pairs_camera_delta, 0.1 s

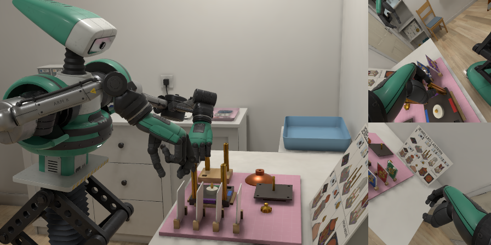R -28 104 936, 4 97 24, 100 -4 0, 24, tips 15 27 124, 23 66 125, 6 66 125, -10 40 66, -22 39 60. L 31 135 1342, 1 97 23, 20 -23 95, 4, tips 16 -32 124, 16 -57 126, 7 -45 63, -10 -43 56, -22 -42 51. Base. Camera 585, -4 -97 -24

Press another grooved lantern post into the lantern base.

R: position x=+0 y=+0 z=+0 grip=+1 thumb thumb_x=+0 thumb_y=+0 thumb_z=+0 index index_x=+1 index_y=+0 index_z=+0 middle middle_x=+0 middle_y=+0 middle_z=+0 ring ring_x=+0 ring_y=+0 ring_z=+0 little little_x=+0 little_y=+0 little_z=+0 | L: position x=+1 y=+0 z=+0 rotation rx=+0.1 ry=+0.0 rz=+0.0 grip=+1 thumb thumb_x=+0 thumb_y=+0 thumb_z=+0 index index_x=+0 index_y=-1 index_z=+0 middle middle_x=+0 middle_y=+0 middle_z=+0 ring ring_x=+0 ring_y=+0 ring_z=+0 little little_x=+0 little_y=+0 little_z=+0 | base forward=+0 left=+0 turn_left=+0.0
